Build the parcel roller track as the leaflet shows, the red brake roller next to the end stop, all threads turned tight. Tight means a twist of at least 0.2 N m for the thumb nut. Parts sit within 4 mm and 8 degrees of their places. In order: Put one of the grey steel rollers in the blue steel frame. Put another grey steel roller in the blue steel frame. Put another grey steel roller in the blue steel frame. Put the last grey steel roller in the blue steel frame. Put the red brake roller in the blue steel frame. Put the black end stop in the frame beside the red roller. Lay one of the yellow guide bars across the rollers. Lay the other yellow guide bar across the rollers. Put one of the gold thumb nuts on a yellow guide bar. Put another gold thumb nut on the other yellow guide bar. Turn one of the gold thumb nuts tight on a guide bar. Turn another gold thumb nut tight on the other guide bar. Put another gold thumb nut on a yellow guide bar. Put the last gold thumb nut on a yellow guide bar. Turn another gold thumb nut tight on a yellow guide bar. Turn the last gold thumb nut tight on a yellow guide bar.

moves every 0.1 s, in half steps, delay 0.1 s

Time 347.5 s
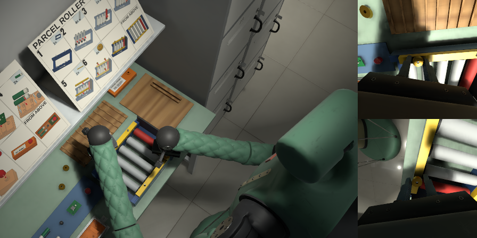C565 R503919400499600501400499504031e624904401 L441918399499600500574500567030e488891285

R501496499499386499500e484460634 L501496499501386501500
R501496499499386499500 L501496499500386500500
R501498499499382499500 L501498499499382501500
R501498499499382499500 L503498500499384501500
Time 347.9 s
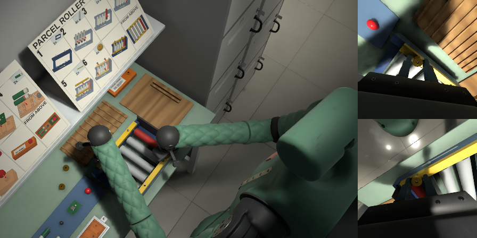C565 R504919400500600500435500424031e621894433 L441918399500600500492500600030e512899301

R501496501500382500500 L503496500500384503500e584510586
R501496501499386499500 L503496500500388503500
R503498500499406499500 L503498500500406503500
R501496499499432499483 L503498500499432501484
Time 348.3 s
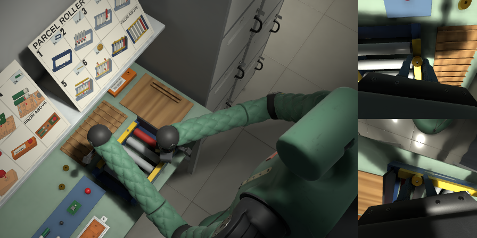C565 R504919400500600501501501400031e617886449 L441918399500600499429500571030e526901313

R501496496500474500500 L500496497499472501500
R500496494500514500500 L498496496500514500500e477500490
R500498497500560500500 L498496496501560501500
R498498496499594501500 L498496496500594500500
